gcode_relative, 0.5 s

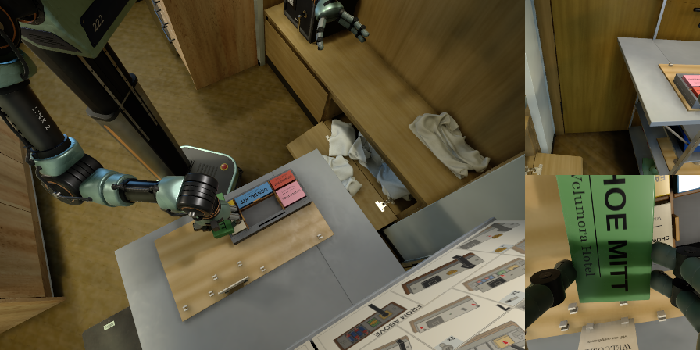R 420 -344 111, 1 -2 -100, 83 56 0, 52, tips 0 -35 145, 12 34 147, -12 34 147. L 636 269 257, 55 -81 -21, -82 -57 6, 126, tips 0 75 145, 12 -74 147, -12 -74 147. Base. Camera 602 -469 830, -14 38 -91, 96 26 -4

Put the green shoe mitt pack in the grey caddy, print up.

T1 G91 G1 X36.6 Y30.7 Z0.0 A-0.7 B-0.1 C-39.9 S37.4
T2 G91 G1 X0.0 Y0.3 Z0.0
